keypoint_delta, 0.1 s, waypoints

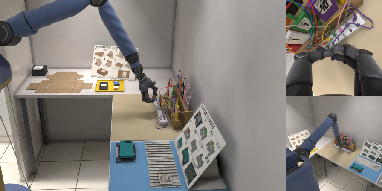R 93 882 1864, 44 89 13, -51 36 -78, 0, tips 0 -12 158, 15 6 158, -15 12 161. Base. Camera 1012, 1 42 91, 100 -3 0

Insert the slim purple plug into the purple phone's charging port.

R497492476552455519570454512t500507496i500498498m500493497 B500500499
